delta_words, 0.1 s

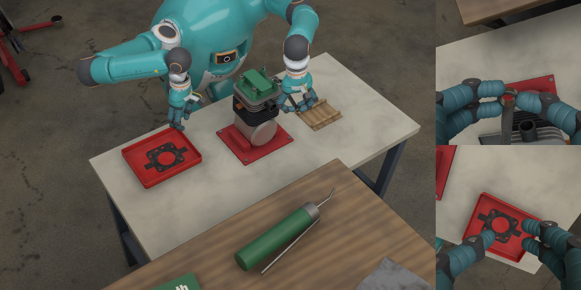R -115 1100 1072, -1 100 0, -46 -1 -89, 28, tips 0 -23 145, 12 22 147, -12 22 147. L 234 1069 1085, 12 99 -1, -96 11 -25, 10, tips 0 15 129, 12 -11 131, -12 -13 130. Base. Camera 1374, 0 75 66, 100 1 0

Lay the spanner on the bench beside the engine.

R right 0 close 1t500500500i500500500m500500500 L left 3 up 1 away 3 tipaway 0 close 10t500490494i500509495m500513491 B500500500
